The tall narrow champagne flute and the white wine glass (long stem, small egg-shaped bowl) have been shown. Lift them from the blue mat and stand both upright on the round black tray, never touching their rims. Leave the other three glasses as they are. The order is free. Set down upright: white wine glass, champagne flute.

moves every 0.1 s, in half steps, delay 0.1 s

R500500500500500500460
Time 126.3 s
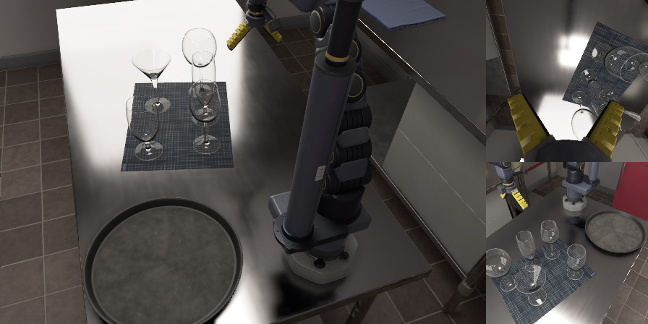C546 R511640494500600500406500467088e526568452

R499504498496504499460
R497512495490510497462
R496520491487516496500
R495526488481520494500
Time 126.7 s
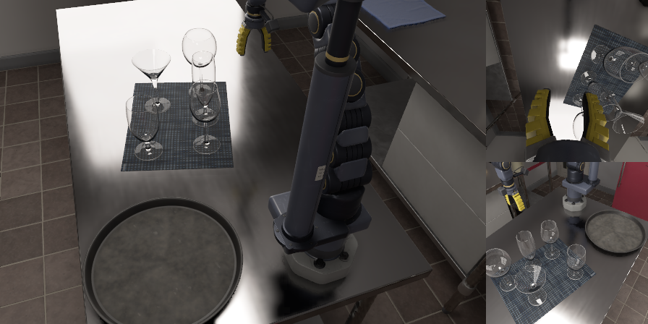C546 R511641493502600496404500472046e525569454

R495530488476524495500
R495532488476526495500
R495530488476526497500
R495532488475526499500
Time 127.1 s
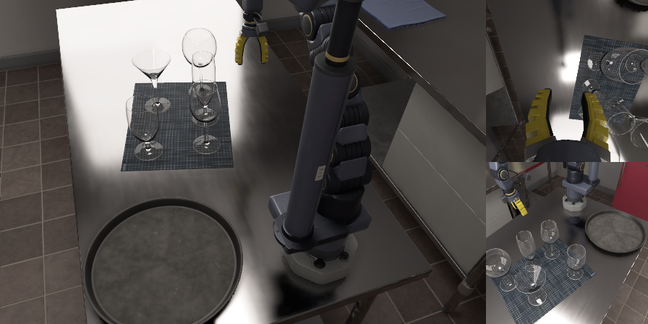C546 R510648490503598478401500490045e523576460

R495532490477526500500
R495530490477526500500
R495532490477526502500
R495530490476526504500
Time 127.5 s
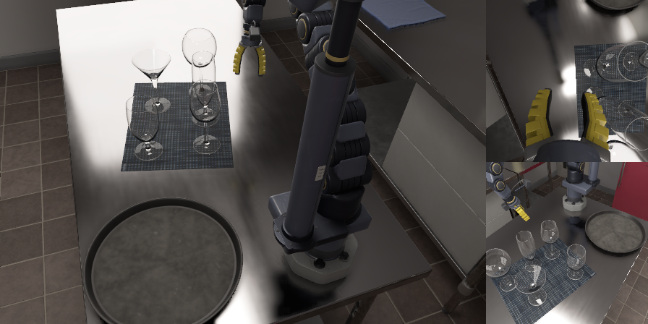C546 R509655488497592461401501510045e524584467

R494530492478526504500
R494530492477528506500
R494530492477526508500
R496530493477526508500
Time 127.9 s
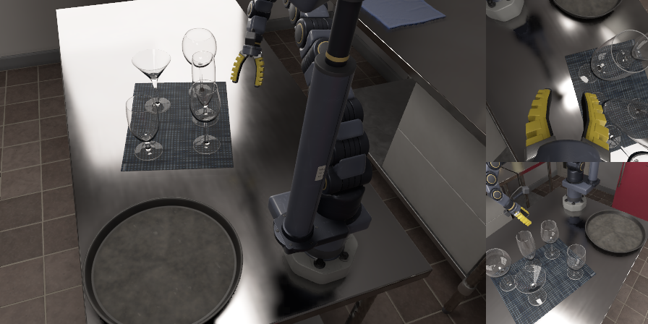C546 R507661486485585449404500528045e528593473

R496530493477526508500
R495530494478526510500
R493530496480526511500
R493530496480526513500
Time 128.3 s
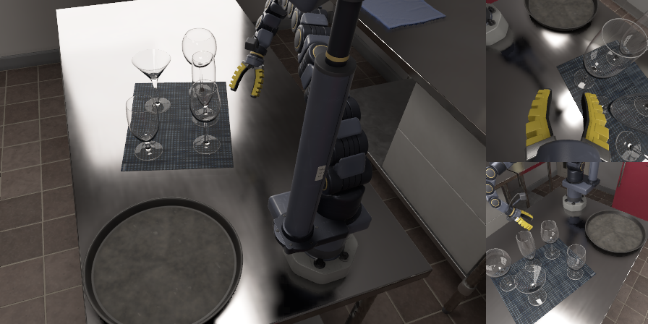C546 R506669484466572439413500548045e533603478

R493530496479524515500
R493528496479524515500
R493528496481524515500
R493528496482524518500
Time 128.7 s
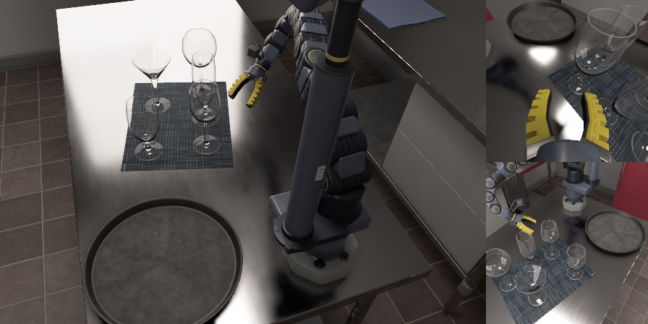C546 R505675483447557437423500564045e539614480

R491528495482524518500e529548506
R489530495482524518500e529548506
R489530495482524520500
R487528494483524522500
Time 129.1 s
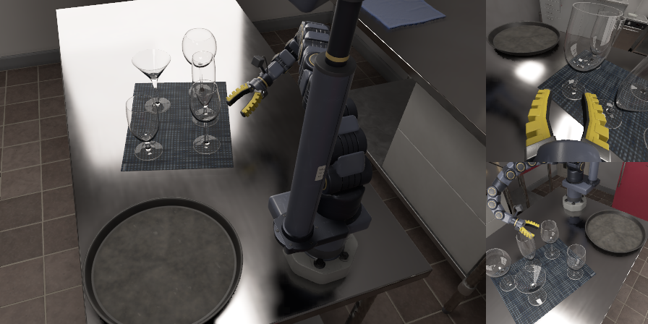C546 R503681483432542440434500575045e545624481

R483526493486524521500
R481526493486524521500
R479522492488520519500
R482516491492516514500
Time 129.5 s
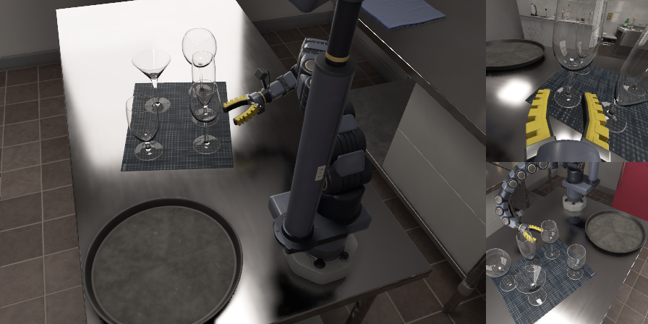C546 R499688481415520452451500587045e548636480

R488510492495510509500
hold
R500502500
hold
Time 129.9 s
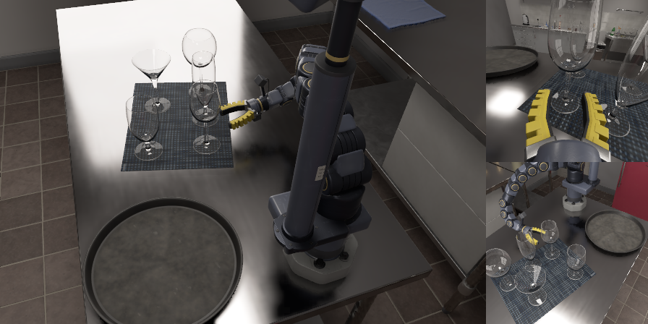C546 R496689480411514457456500590045e548641479

hold
R489504495
R471512485
R453516476
R441514473
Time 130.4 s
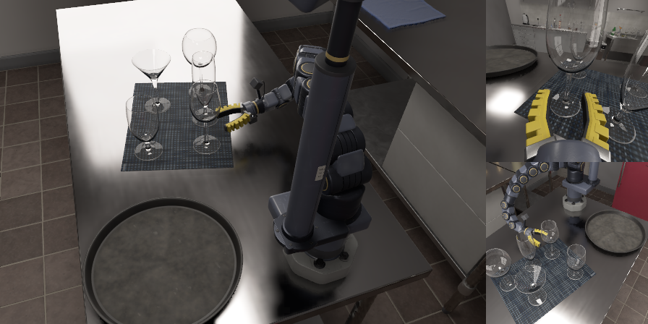C546 R492691478411514456456500590045e546642479

R449510475
R464506481
R480502490501500498500
hold
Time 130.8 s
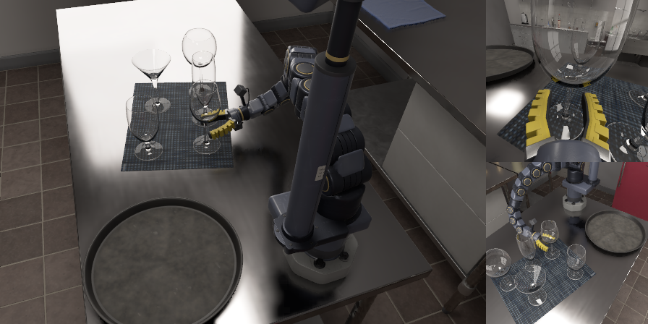C546 R482693473411514456456500590045e538643477

hold
R502498501500500500460
R500498500500500500460
R500500500500500500460
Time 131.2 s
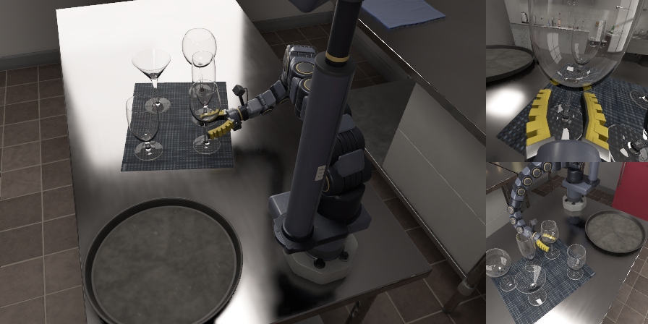C546 R482693473411515456456500590043e537642477

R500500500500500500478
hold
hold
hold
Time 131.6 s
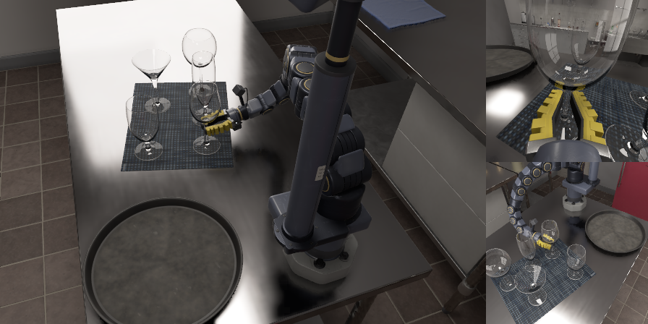C546 R482693473411515456456500590006e537642477

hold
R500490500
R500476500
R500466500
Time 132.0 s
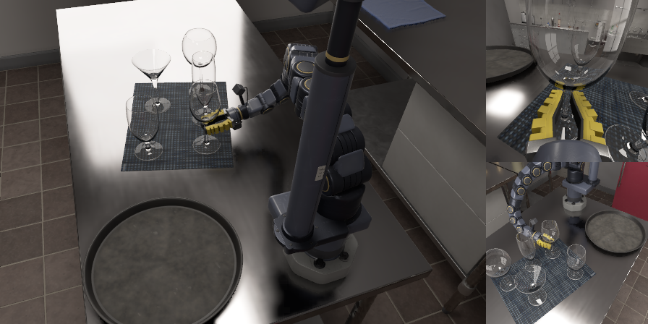C546 R482691473411515456456500590008e537641477

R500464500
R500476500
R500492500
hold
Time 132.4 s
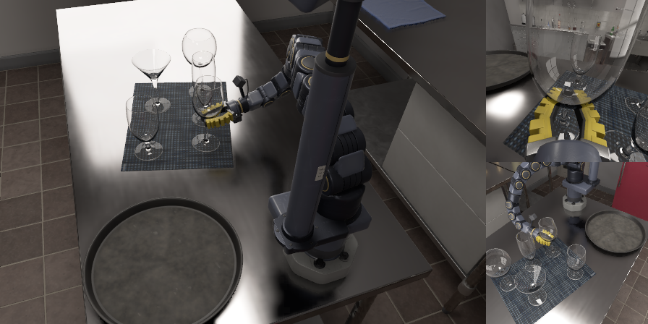C546 R482685473411515456456500590011e539635477

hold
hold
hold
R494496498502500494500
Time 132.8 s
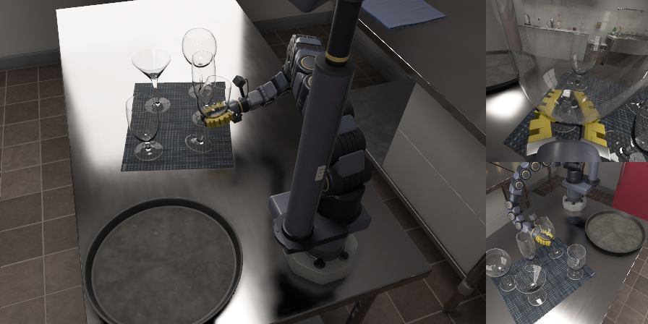C546 R482685473411515456456500590011e539635477

R487492494506500485500
R482488491510500478500
R480484490513498475500
R482482489513498477500
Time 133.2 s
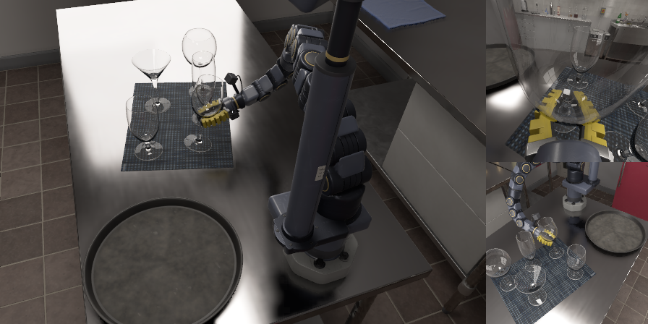C546 R479684472413526458456500590010e537628476

R486480492510500480500
R491484495506500487500
R494488498504500493500
R498496499
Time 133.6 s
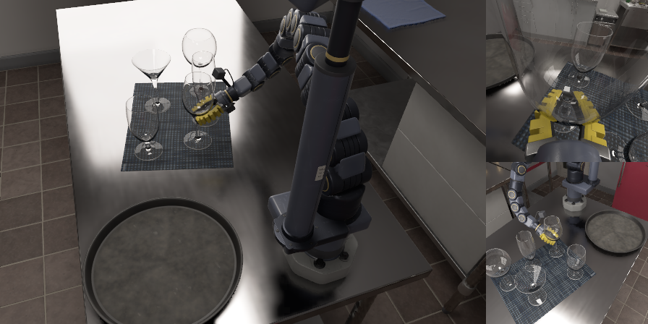C546 R476680470418541460456500590010e533617473

hold
hold
R494494486500498500500
R489490468
R482486447500496500500
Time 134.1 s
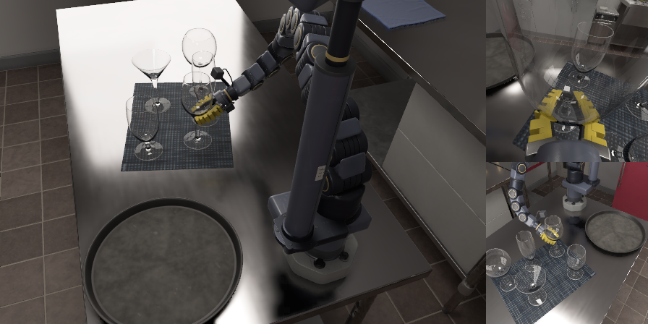C546 R476680470419543460456500590010e532615472

R475484426498492499500
R471486413500490500500
R469488404500490500500
R467490403500490500500
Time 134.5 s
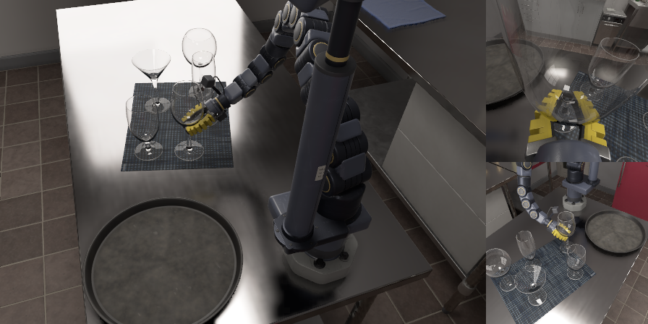C546 R470677453421543456451500587010e528611467

R468494401500488500500
R469496399500488500500
R466496401499488502500
R466500401498490499500
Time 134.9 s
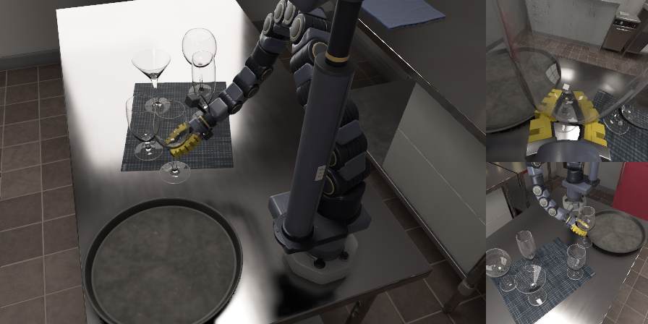C546 R463675432425543450444500583010e522610459

R467502403500490500500
R467506403500488500500
R468508401500488500500
R470514410500490500500
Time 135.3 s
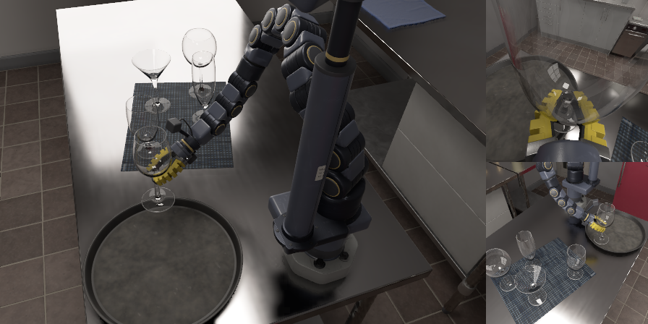C546 R455676410429543444438500578010e513614451

R475520422500492500500
R482522445500494500500
R490522470e474522482
R495514488
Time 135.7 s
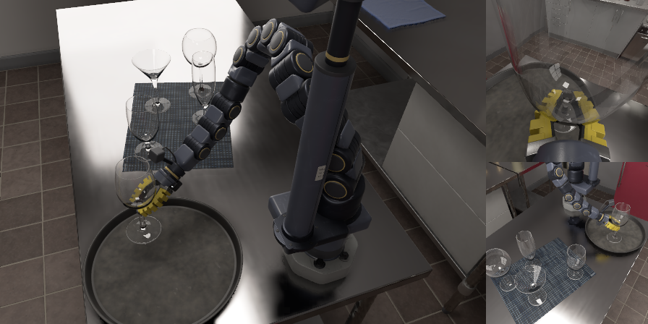C546 R450680394433543439433500574010e506621444

hold
R500500500
hold
hold
R500510500
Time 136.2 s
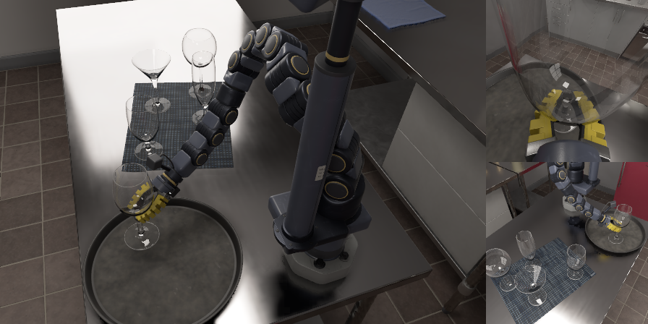C546 R448682391433543439433500574010e504623442

R502518501e486512498
R502518501e484510499
R500514500
R500512500
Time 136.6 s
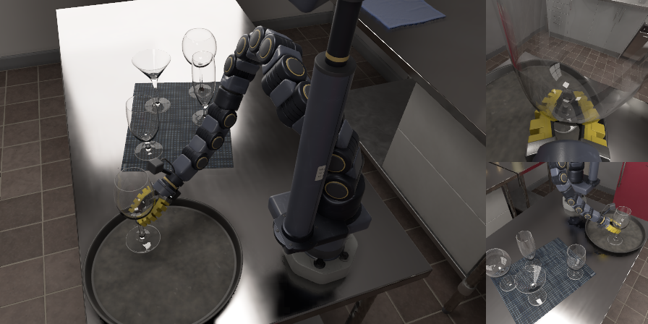C546 R449686391433543439433500574010e502625442

R500508500
hold
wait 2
R500502500
R500504500
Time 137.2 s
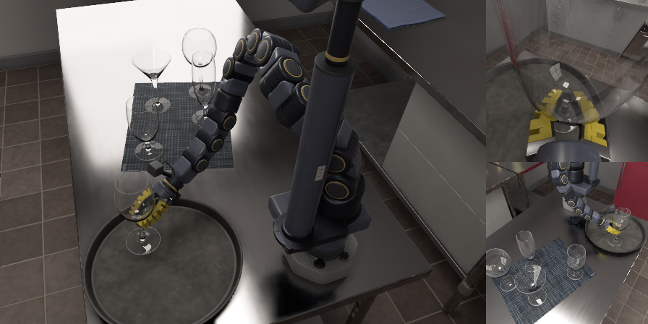C546 R449687391433543439433500574010e501626442

hold
hold
hold
R500502500500500500536
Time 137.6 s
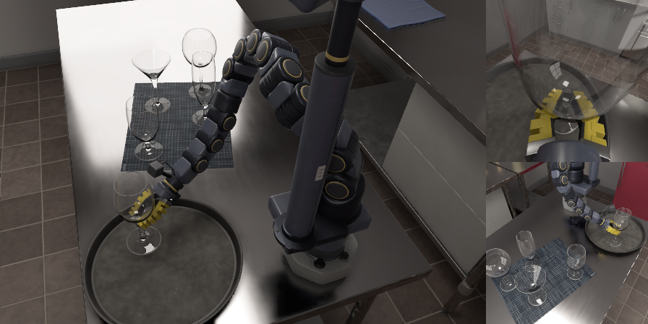C546 R449688391433543439433500574009e501626442

hold
hold
hold
hold
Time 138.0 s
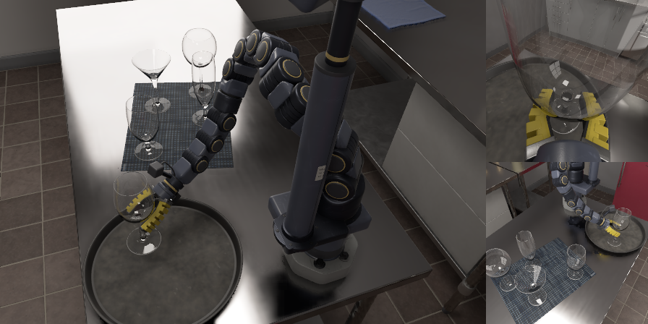C546 R448688391433543439433500574045e501627442

hold
hold
hold
R518498518
R538496536
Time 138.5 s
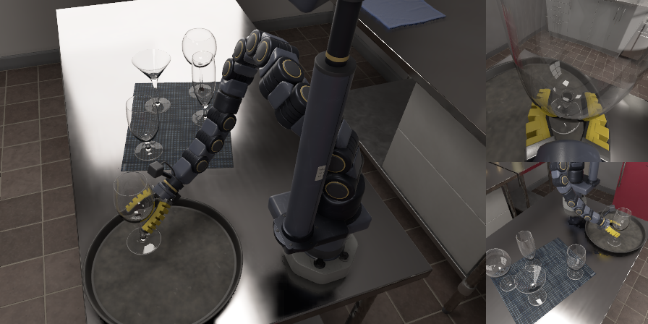C546 R448688391433543439433500574046e501627442

R544490542
R544486544499502502525
R543488554497508503500
R542492564494514505500
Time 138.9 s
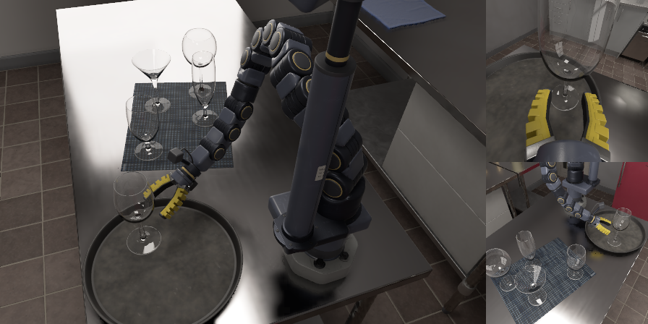C546 R459686401432542440434500575046e511625450

R544492577494518505500
R547492589496522507500
R550492595496522507500
R547492597496522507500
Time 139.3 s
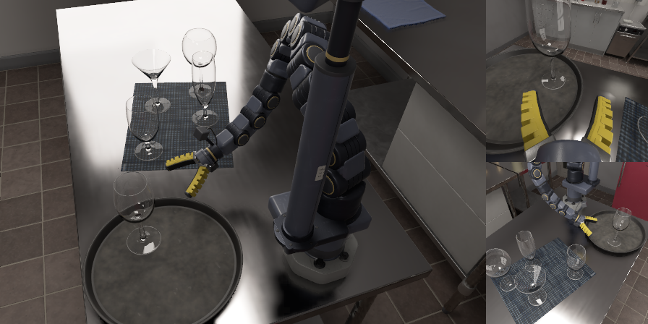C546 R468684417423538448444500583072e527624458

R547492597496522505500
R547492599496522505500
R545492598496522507500
R542492600496522507500
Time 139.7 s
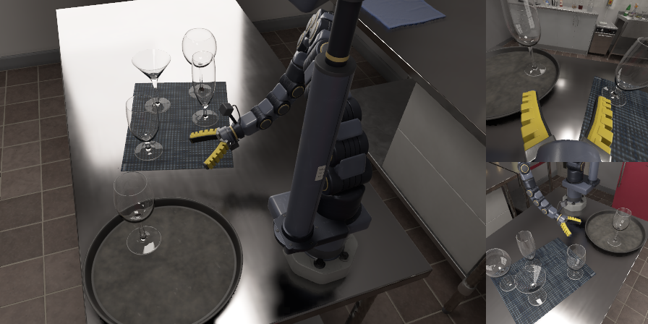C546 R480682441413532462460500592072e543622465

R542492601498522508500
R540490599498520508500
R537492602498522506500
R535492604498522508500
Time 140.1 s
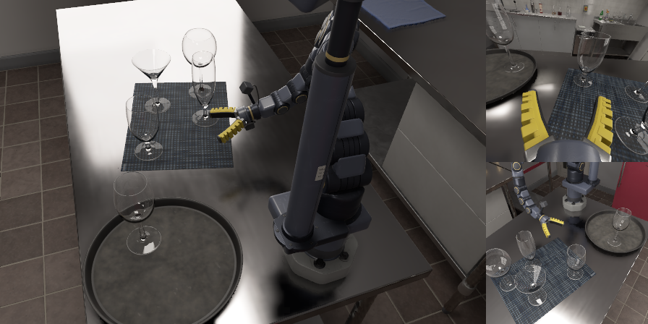C546 R490680463406526476475501597072e553622469

R532492605500522508500
R526492603500522508500
R514494604499524510500
R504496601499526510500
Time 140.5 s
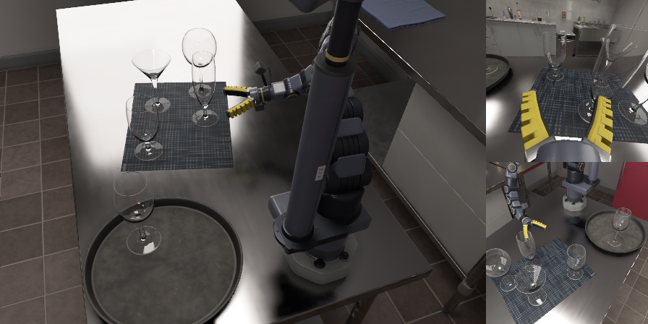C546 R496678486402520492492500600072e558624473

R487500575500522508500
R475506545500518506500
R481504522
R494502507500504500500
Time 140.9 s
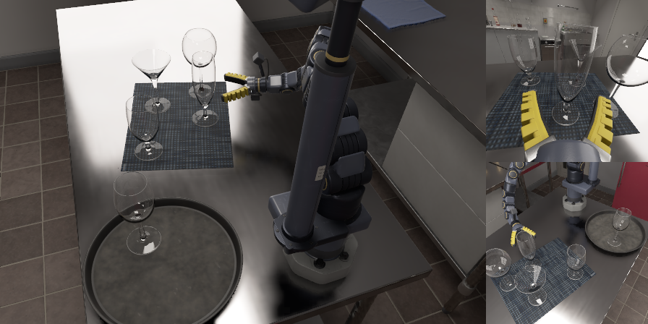C546 R494678500401514505505500600072e554629475

R498500499
hold
hold
hold
R480508503
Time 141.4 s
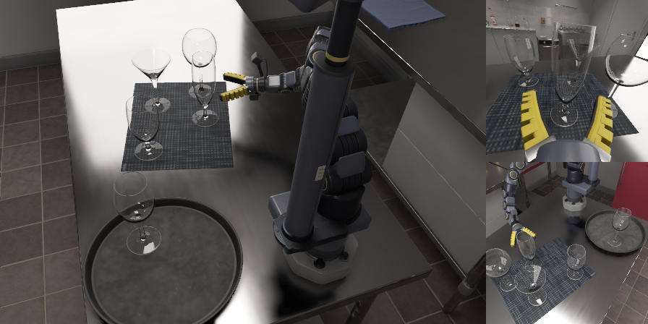C546 R493678501401514507507500600072e553630475

R459514505
R444516507
R440514506
R451508505
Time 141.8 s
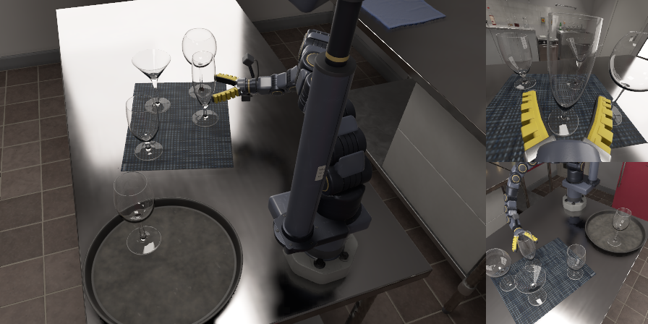C546 R485680502401514507507500600072e546632475

R468502503
R485500502
hold
hold
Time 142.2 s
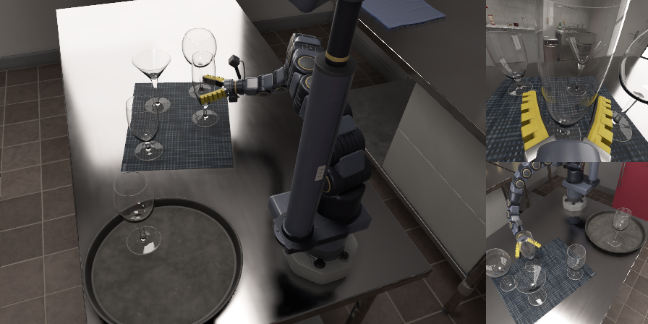C546 R477682502401514507507500600072e538634476

R502500501500500500460
R502500501500500500460
R500500500500500500460
R500498500500500500460
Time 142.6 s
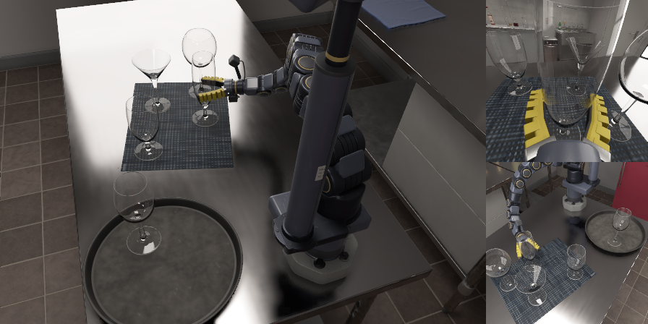C546 R477682502401514507507500600058e539634476

R500498500500500500490
R500500500500500500490
R500500500500500500490
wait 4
R500488500
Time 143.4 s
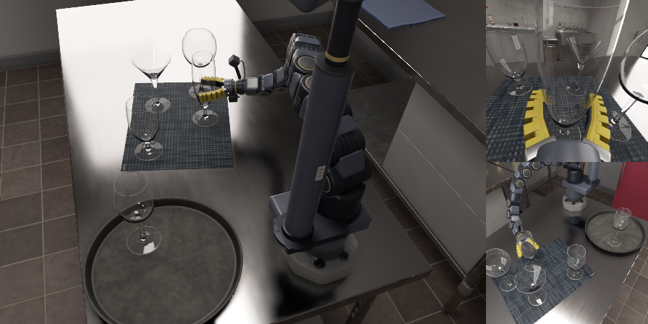C546 R477682502401514507507500600057e539634476

R500474500
R499466502
R500466500
R501478498
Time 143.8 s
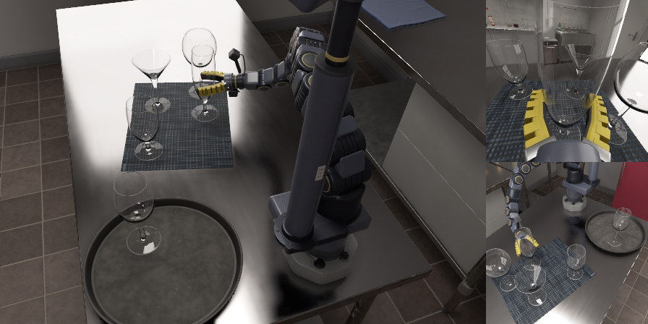C546 R477676502401514507507500600057e540630475

hold
hold
hold
R499494483500498500500
R496490463502494501500
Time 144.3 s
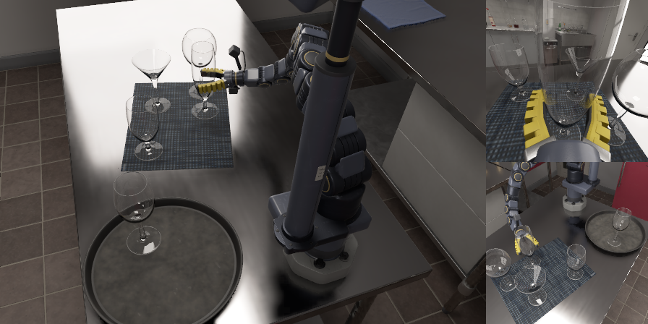C546 R477674502401514507507500600057e540627475

R495488438502488501500
R497488416500482500500
R496486399498476499500
R494486392500474500500
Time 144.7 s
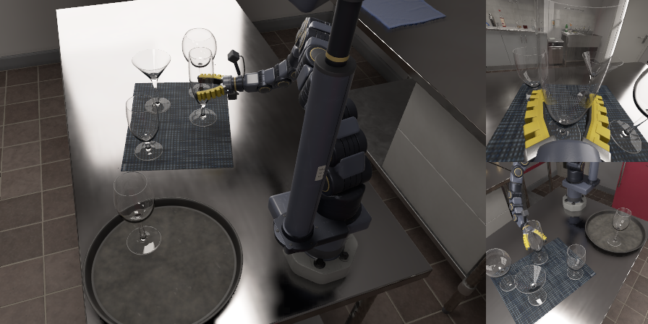C546 R477672489401514499499500600057e543623472

R496490391500472500500e499482489
R497490389500472500500e493484490
R499492389500472500500e489488487
R499496389500472500500e485494485
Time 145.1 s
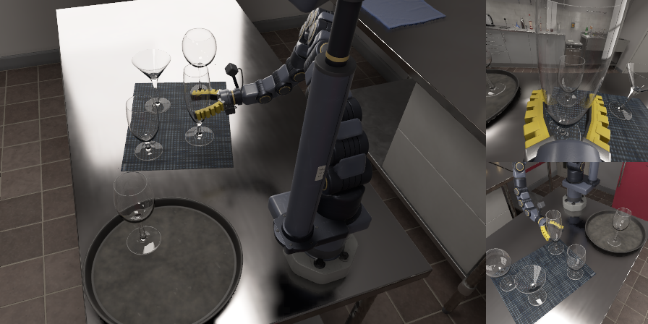C546 R476669465403514480479500598057e544619469

R499498389500472500500e482498484
R500496390500472500500e477500485
R500498390499472502500e471502483
R500500390500472500500
